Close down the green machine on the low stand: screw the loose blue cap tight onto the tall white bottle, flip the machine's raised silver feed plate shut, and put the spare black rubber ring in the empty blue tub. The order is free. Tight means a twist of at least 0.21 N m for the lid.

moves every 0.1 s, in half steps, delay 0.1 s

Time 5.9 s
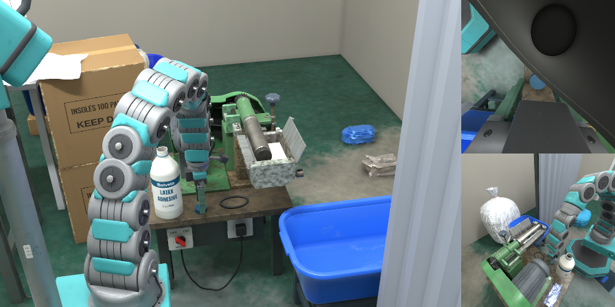C531 R468756595499600500481500598058e467634562

R499510498
hold
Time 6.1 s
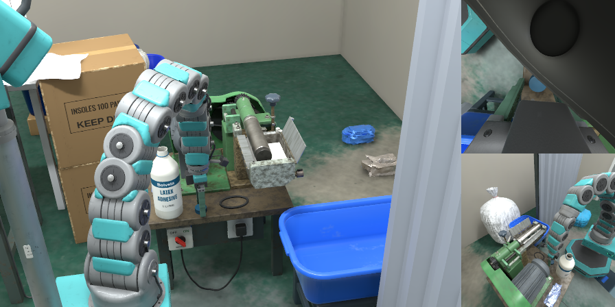C531 R468759595499600500481500598058e468636563

hold
R500498500500500500460
R500498500500500500460
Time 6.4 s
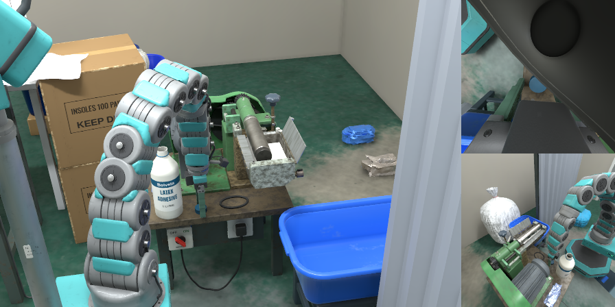C531 R468759595499600500481500598058e468636563

R500498500500500500460
R500498500500500500460
